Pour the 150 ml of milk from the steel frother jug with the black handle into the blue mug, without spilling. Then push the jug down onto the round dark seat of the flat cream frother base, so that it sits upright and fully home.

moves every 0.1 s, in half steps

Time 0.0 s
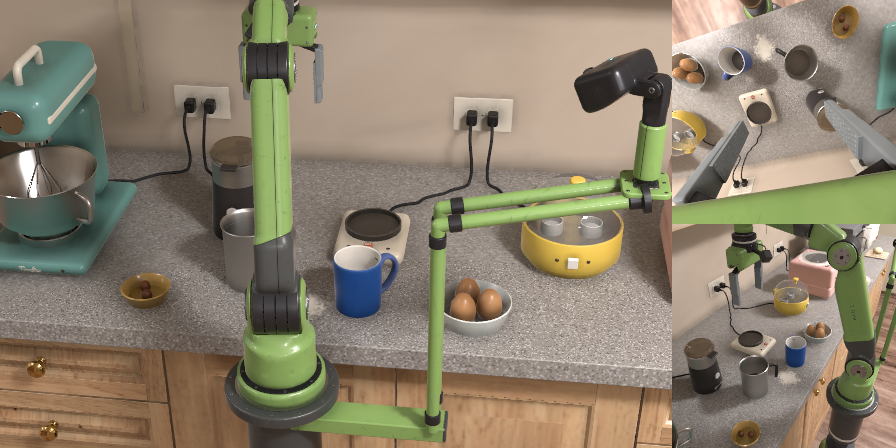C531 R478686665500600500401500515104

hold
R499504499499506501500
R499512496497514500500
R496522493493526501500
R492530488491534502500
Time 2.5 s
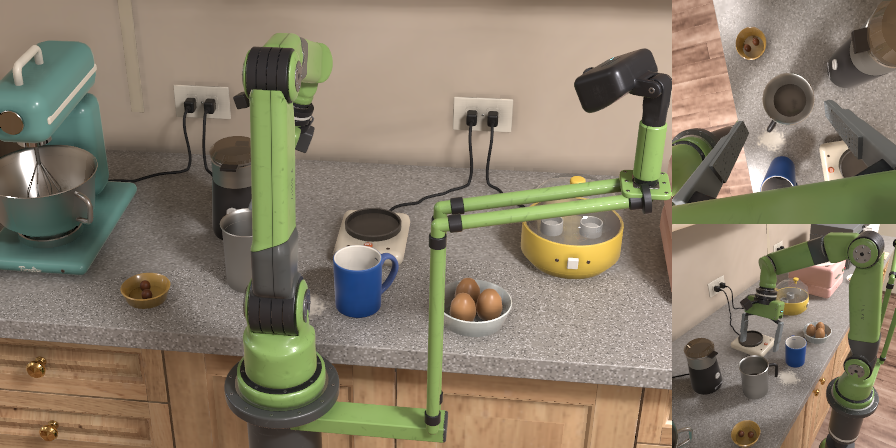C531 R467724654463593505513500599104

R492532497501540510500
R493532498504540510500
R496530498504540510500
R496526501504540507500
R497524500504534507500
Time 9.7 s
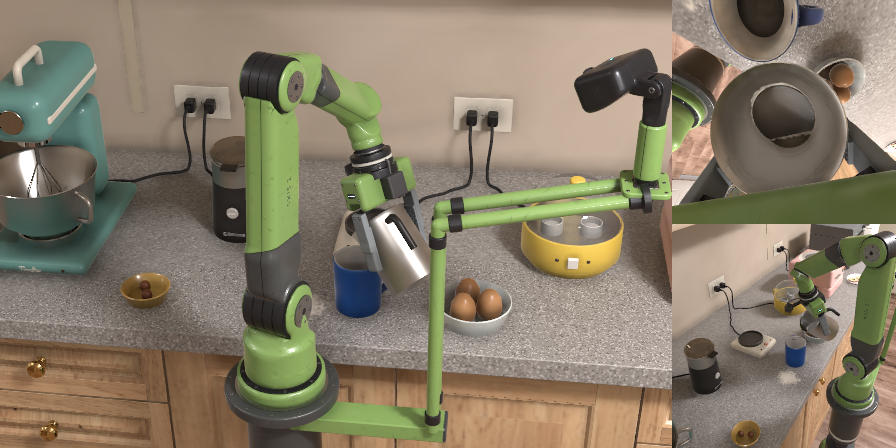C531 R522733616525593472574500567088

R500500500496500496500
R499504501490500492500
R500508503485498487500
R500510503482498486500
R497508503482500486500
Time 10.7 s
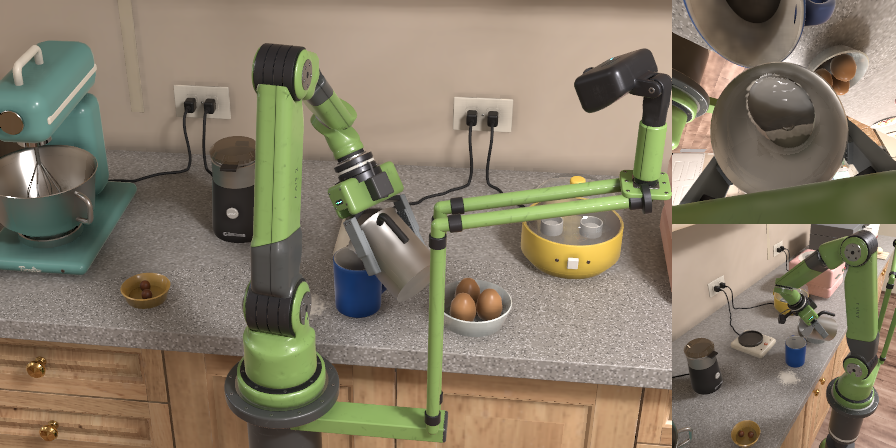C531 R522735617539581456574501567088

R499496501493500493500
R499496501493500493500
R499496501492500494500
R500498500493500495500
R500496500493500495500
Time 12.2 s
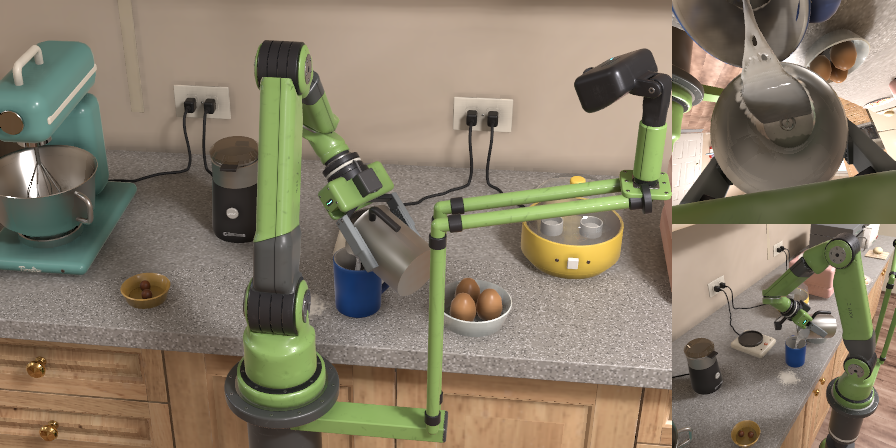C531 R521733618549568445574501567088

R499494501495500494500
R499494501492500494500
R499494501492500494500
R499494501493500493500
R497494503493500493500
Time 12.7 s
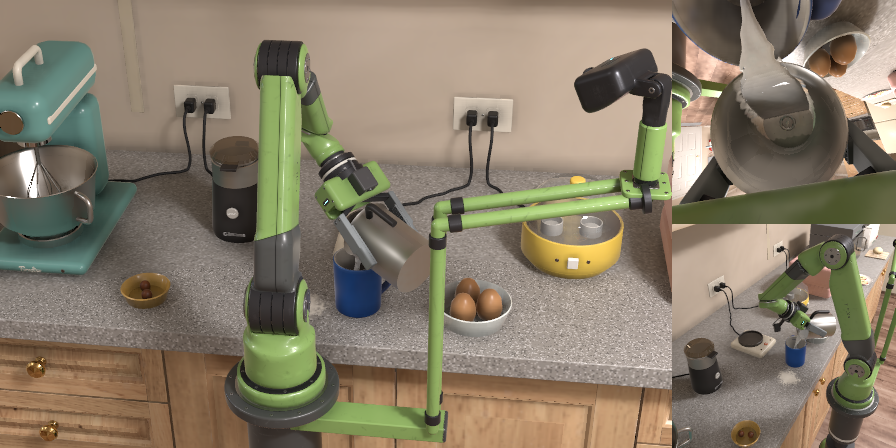C531 R521732618553562442574501567088

R497494503492500494500
R497494503490500492500
R499494501490500492500
R497492503491500490500
R497490503489500491500
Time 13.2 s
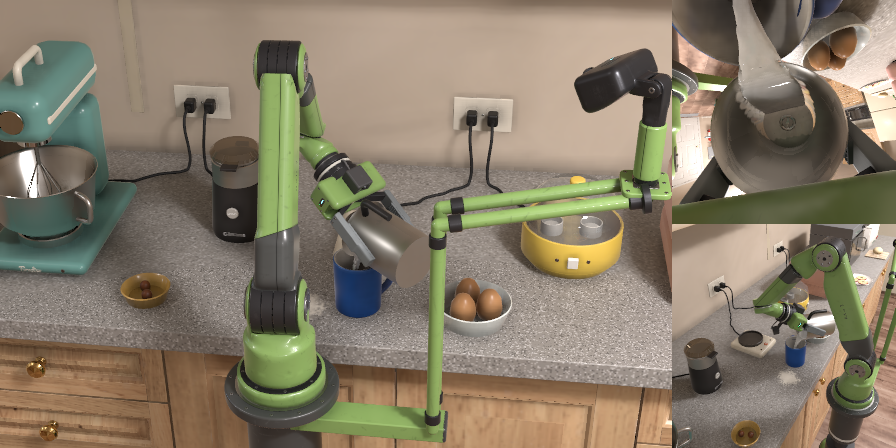C531 R520731619556554437574501567088

R497490506488500490500
R496490504486500488500
R494488505485500487500
R494488505485500487500
R494488508484500485500
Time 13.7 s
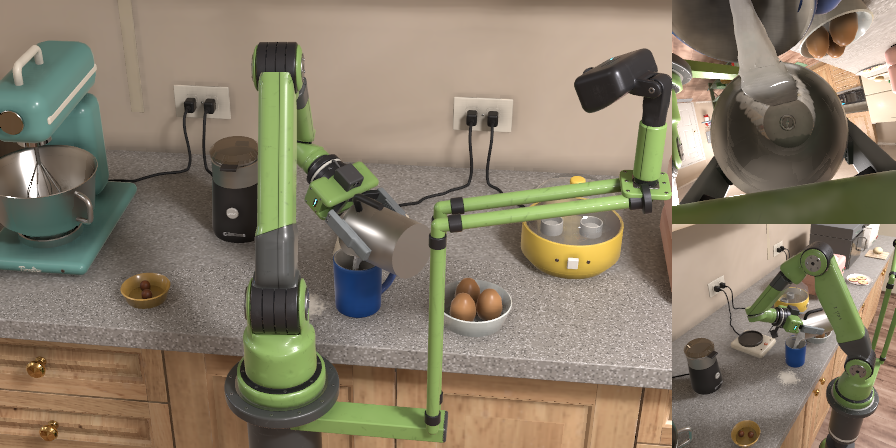C531 R519728620561540432574501567088

R494488508484500485500
R492486510484500485500
R493488507485500487500
R494492505488500490500
R497496503
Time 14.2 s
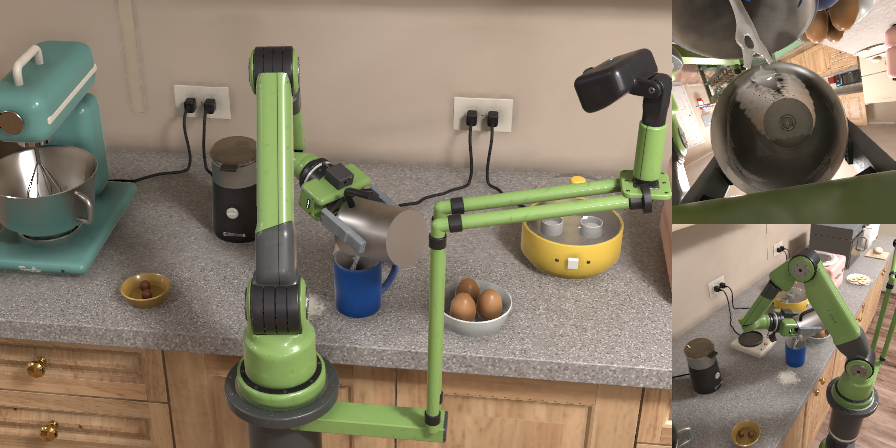C531 R518726622565525428574501567088

hold
hold
hold
hold
hold
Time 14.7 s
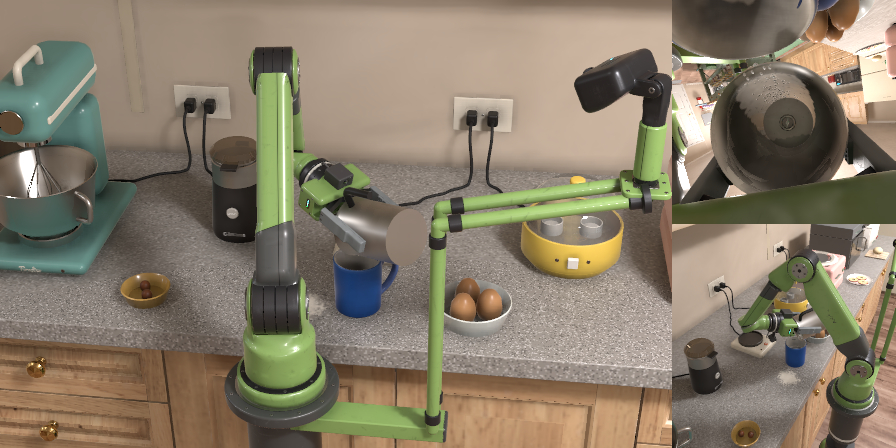C531 R518726622565525428574501567088

hold
hold
hold
hold
hold
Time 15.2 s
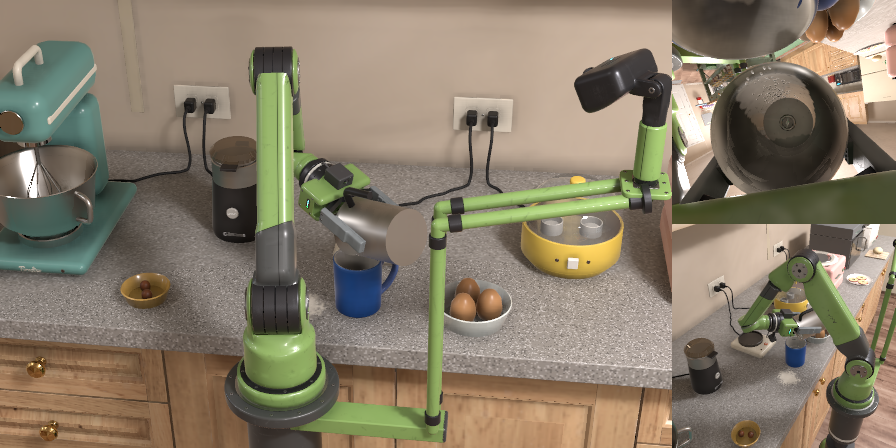C531 R518726622565525428574501567088

hold
hold
hold
hold
hold
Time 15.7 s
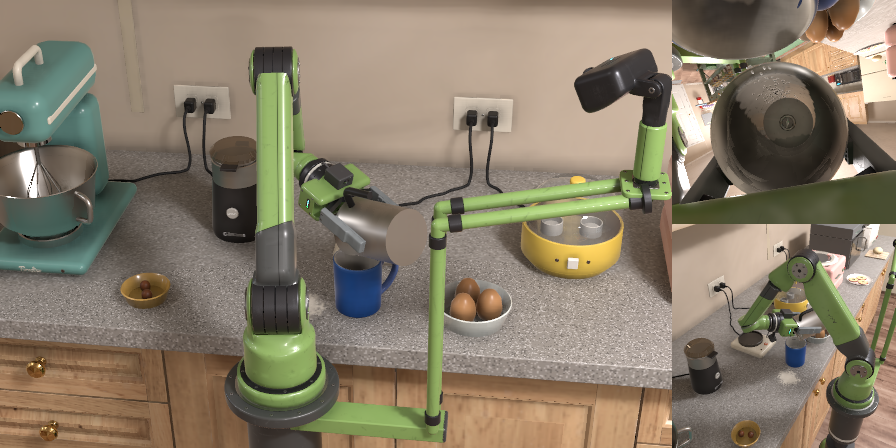C531 R518726622565525428574501567088

hold
R503490497503500503500
R503480494510500508500
R506478492516500515500
R509482489523500519500
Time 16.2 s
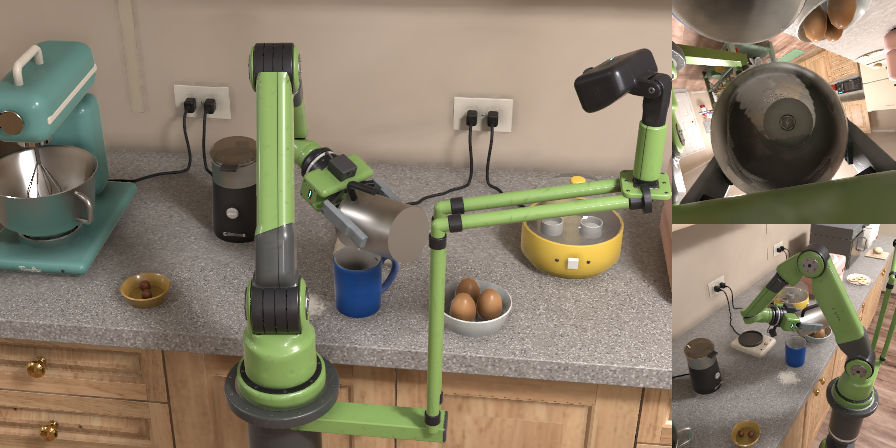C531 R518723621562535430574501567088

R512486489527500524500
R510486491530500527500
R507488493530500527500
R507490496529500525500
R506494503529500525500
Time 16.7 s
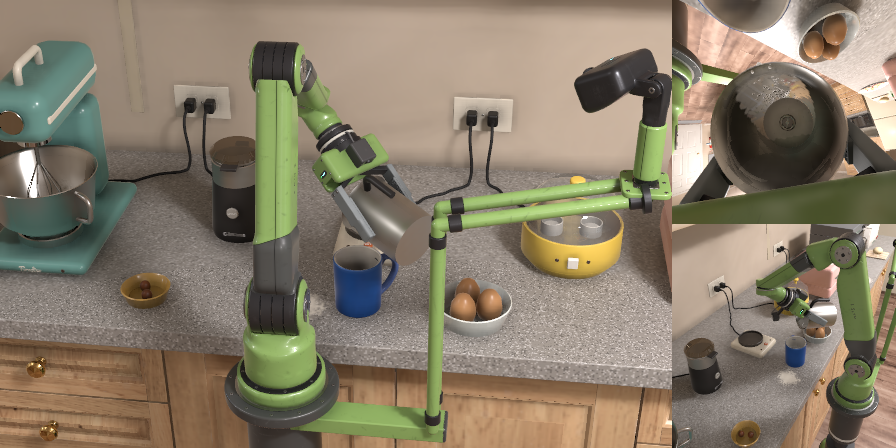C531 R521720619551564443574501567088

R505496514529500525500
R503498524530500527500
R501500534530500527500
R499502547531498526500
R499504558531498526500
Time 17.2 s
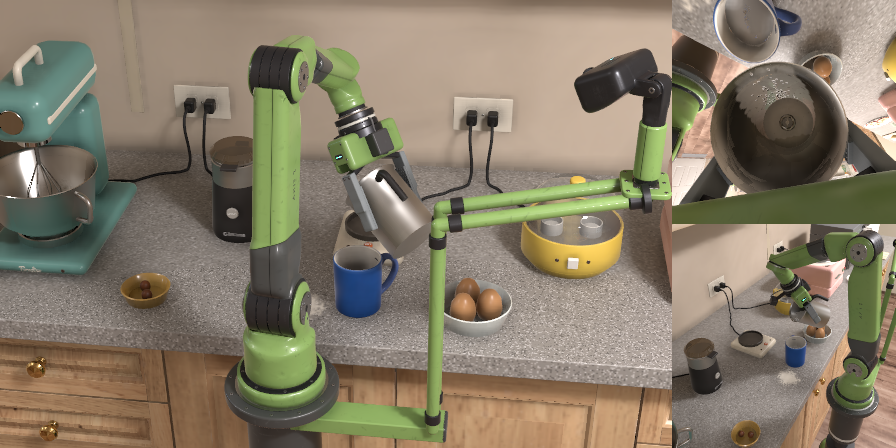C531 R521721627534587463574501568088

R498508569530500527500
R496510579530500527500
R493512587530500527500
R493514593531500526500
R493516596531500526500
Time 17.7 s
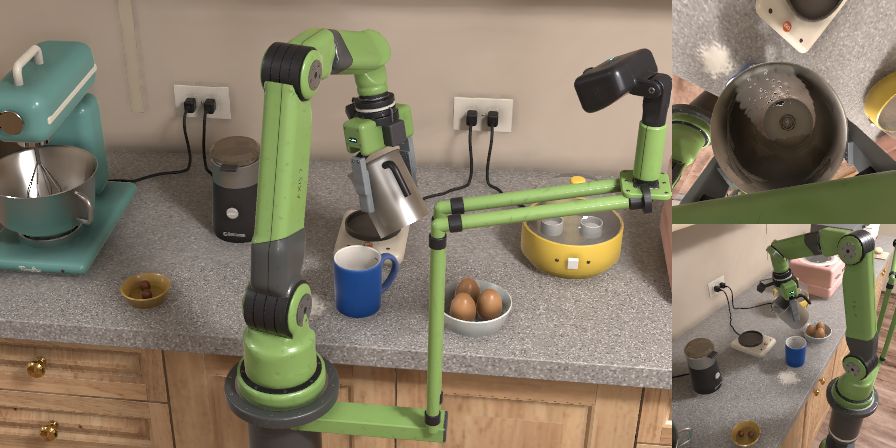C531 R520724647512598487574500568088

R490518599530500527500
R488520597530500527500
R487524596530500527500
R487526590531500526500
R485526584530500527500
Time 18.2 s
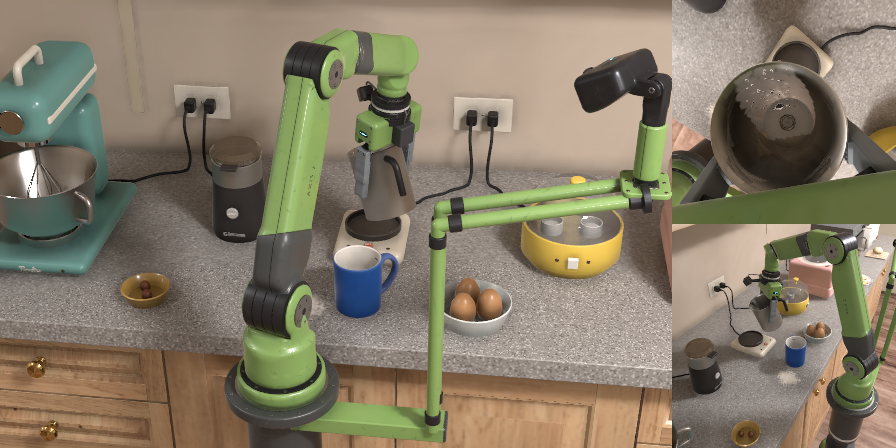C531 R517730670489599512573500568088

R485526576530500527500
R483530567530500527500
R483536559529500525500
R485540549525500521500
R490540531515500513500
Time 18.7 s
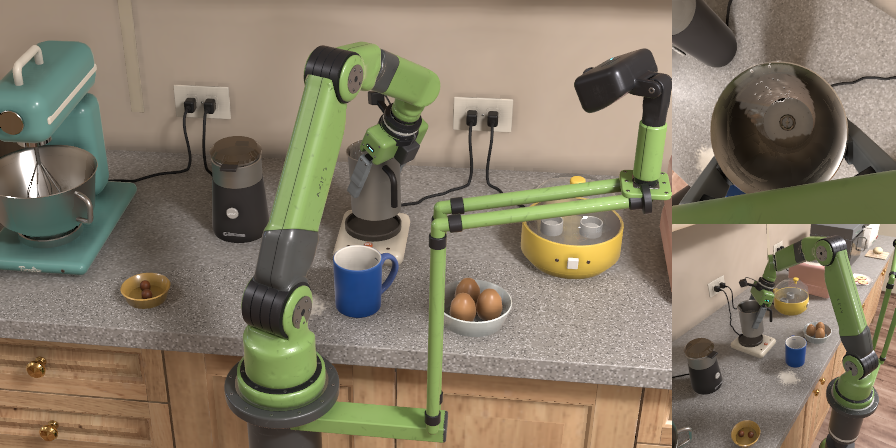C531 R514738685470589534574499568088

R495538513507500507500
R496528501
R499518499
hold
hold
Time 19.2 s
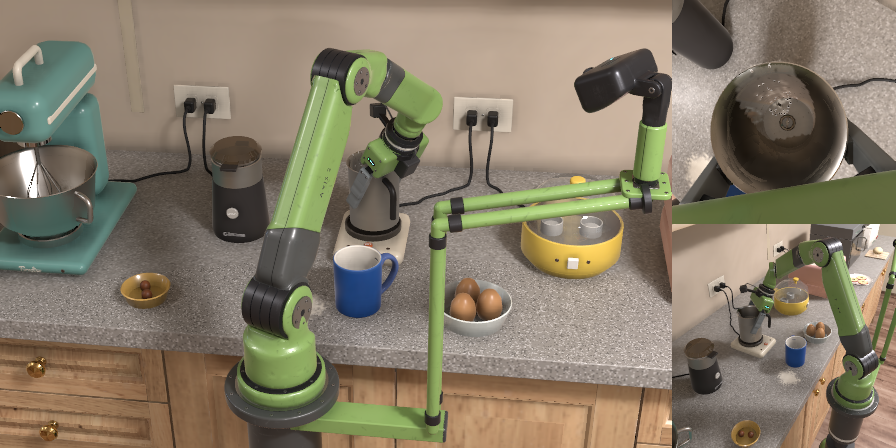C531 R513743686469588535574499568088

hold
hold
hold
hold
hold
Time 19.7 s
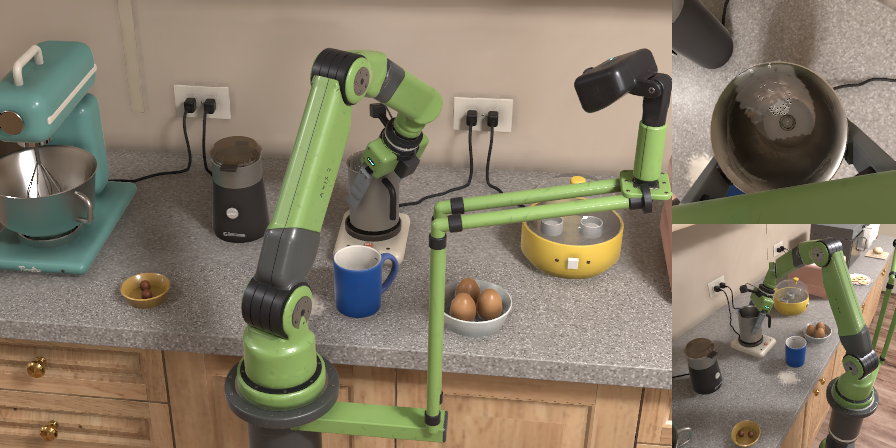C531 R513743686469588535574499568088

hold
hold
hold
R499500501
R497500503
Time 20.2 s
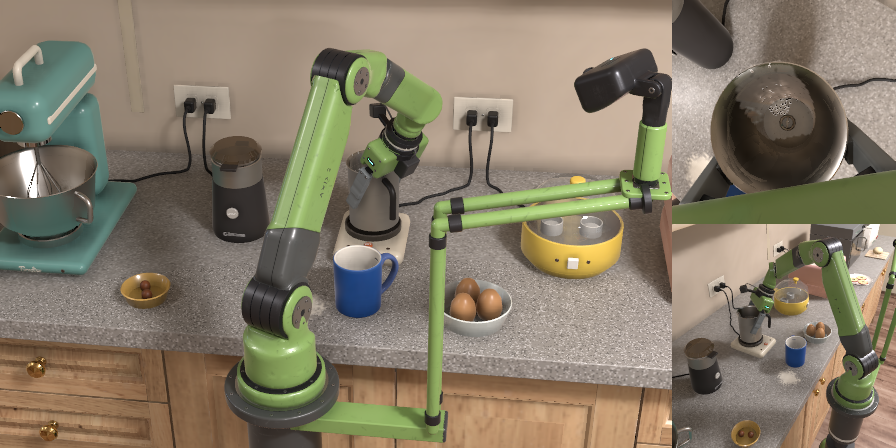C531 R513743686469588535574499568088

R497502503
R499502501
R500506500
R500508500
R500508500
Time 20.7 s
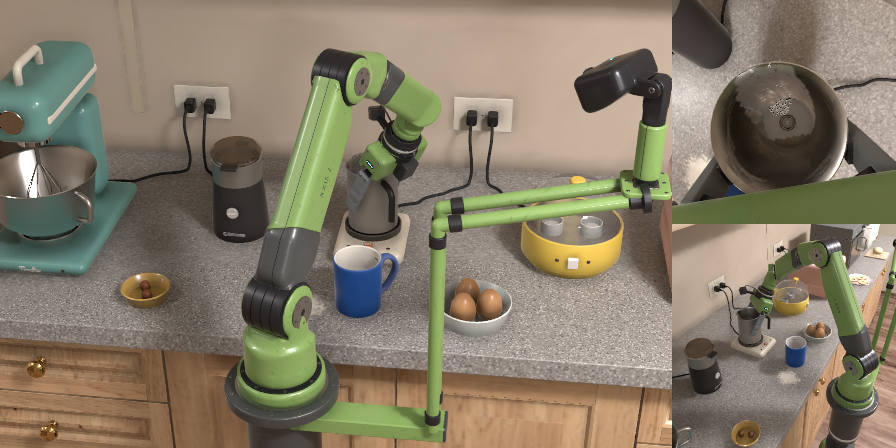C531 R513745686468588535574499568088

R500506500
R500506500
R500508500
R500510500
R500510500
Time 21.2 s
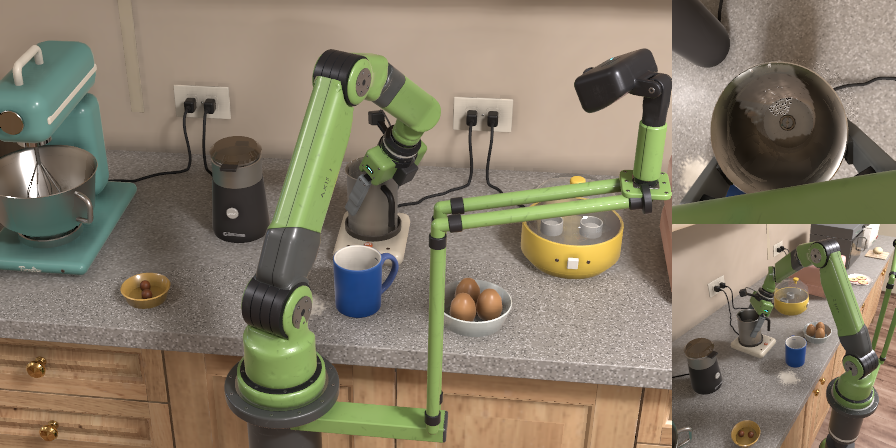C531 R513747687469588535574499568088

R500510500
R500508500
R500510500
R499508499
R499506499
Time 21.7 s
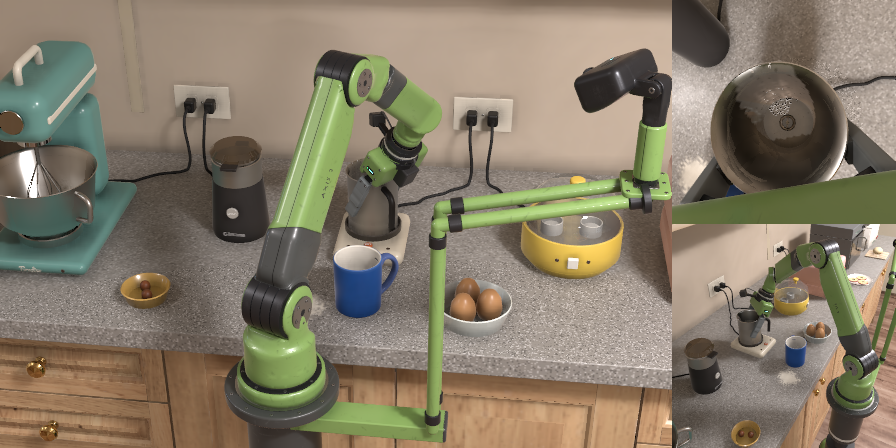C531 R513748687468588535574500568088

R499502499
hold
R499502499500500500500
hold
hold
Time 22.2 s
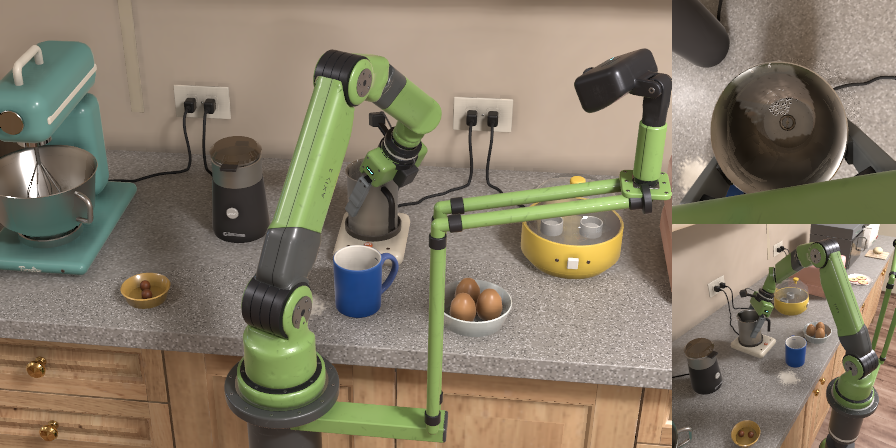C531 R513748686468588535574500568088

hold
R500502500
R500504500500500500516
hold
hold
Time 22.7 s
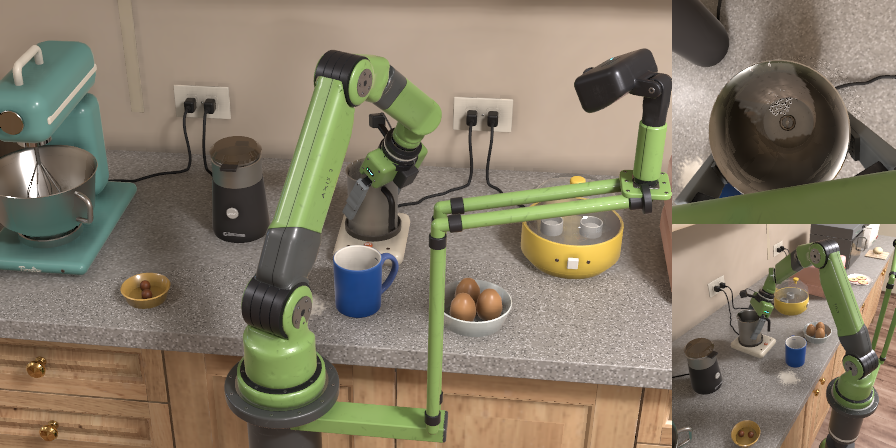C531 R513748686468588535574500568104

hold
R500496500
R503484497
R506468492
R513448485
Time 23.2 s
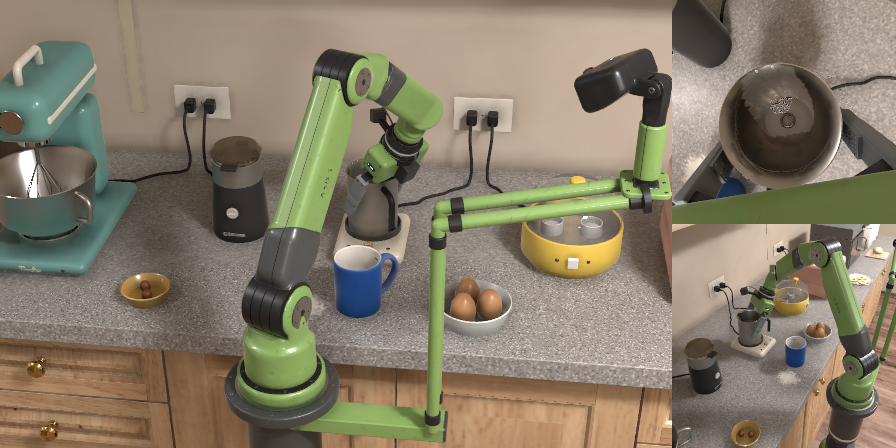C531 R513744685468588535574500568104

R519430480
R525418474
R527416470
R527424470
R524434473
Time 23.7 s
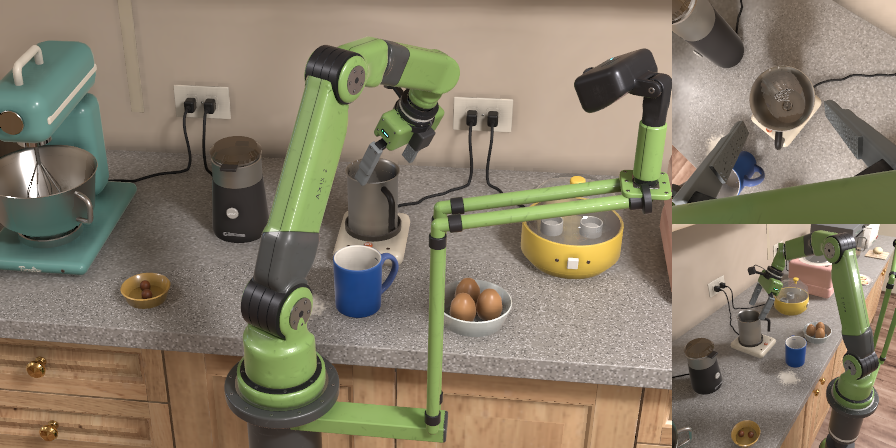C531 R519725679468588536574499567104

R519450480
R513466485
R508484490
hold
hold
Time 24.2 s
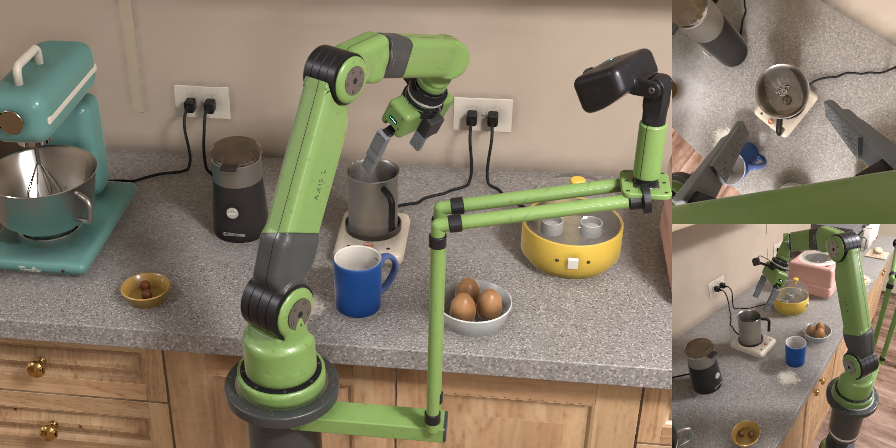C531 R522719676468588535574500568104

hold
hold
hold
hold
hold
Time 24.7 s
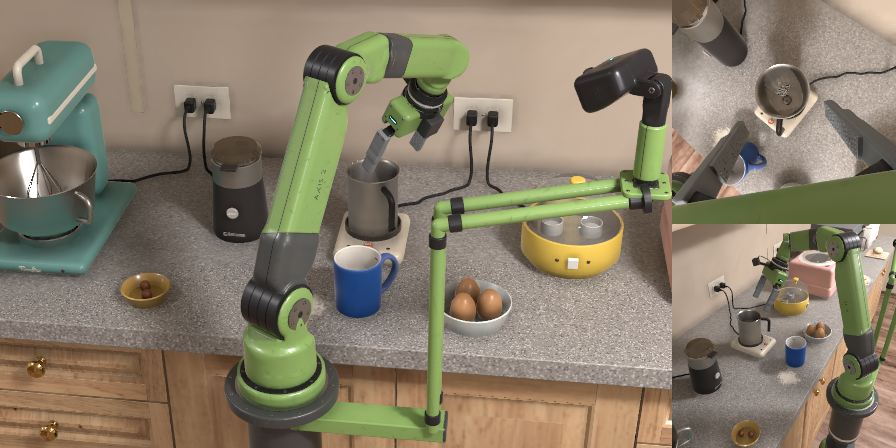C531 R522719676468588535574500568104

hold
hold
hold
hold
hold
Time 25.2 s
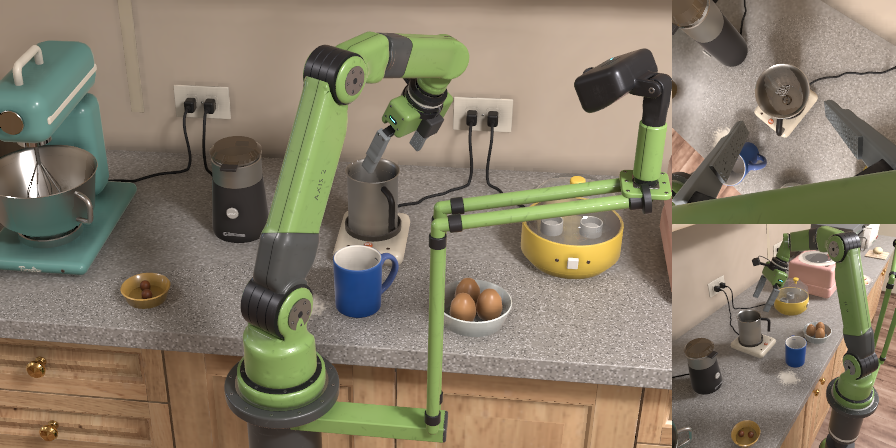C531 R522719676468588535574500568104

hold
hold
hold
hold
hold
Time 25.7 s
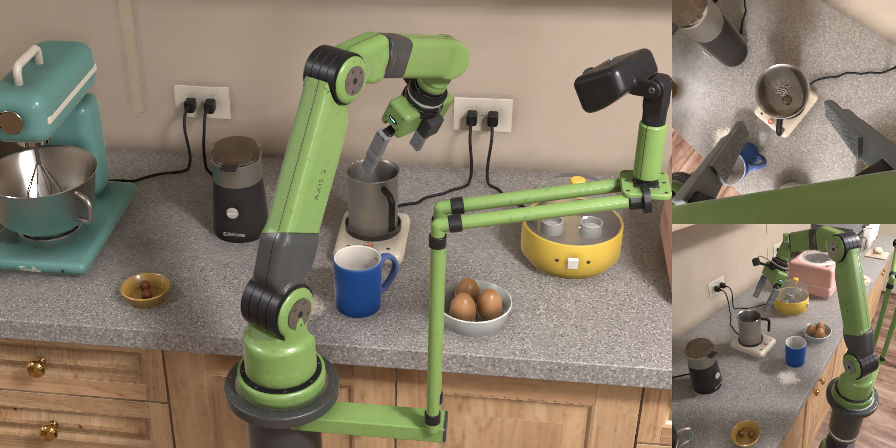C531 R522719676468588535574500568104

done
